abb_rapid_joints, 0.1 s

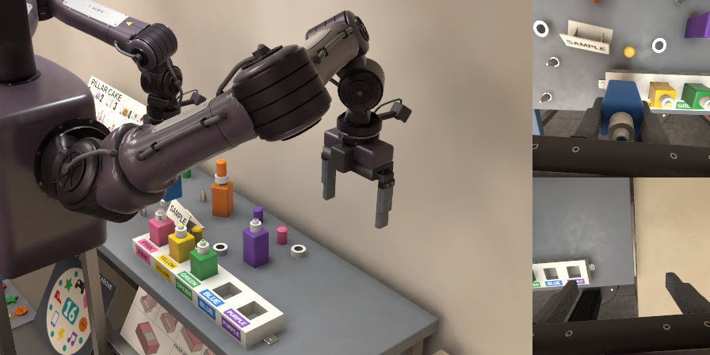R joints 146 50 -139 103 -82 31 131, 464 -321 309, 0 0 -100, 0 -100 0, 110. L joints 118 44 -118 120 -74 13 -21, 415 177 187, 0 1 -100, -6 -100 -1, 41. Torso joints 805. Base. Camera -328 -1072 920, 56 69 -46, 78 -63 0
T_ROB_R: MoveAbsJ [146.3,49.9,-138.5,103.4,-82.1,31.4,130.8], vmax, fine, tool0;
T_ROB_R: g_MoveTo 110.0;
T_ROB_L: MoveAbsJ [118.4,43.9,-118.2,119.7,-73.5,13.2,-20.6], vmax, fine, tool0;
T_ROB_L: g_MoveTo 41.4;
Set_torso [804.6];
Set_base [0.0,0.0,0.0];

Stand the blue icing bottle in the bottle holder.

T_ROB_R: MoveAbsJ [146.3,50.1,-138.6,103.5,-82.0,31.3,130.8], vmax, fine, tool0;
T_ROB_L: MoveAbsJ [117.1,33.4,-114.4,118.6,-71.5,15.2,-10.1], vmax, fine, tool0;
T_ROB_L: g_MoveTo 36.4;
Set_torso [805.6];
Set_base [-0.1,0.1,0.0];
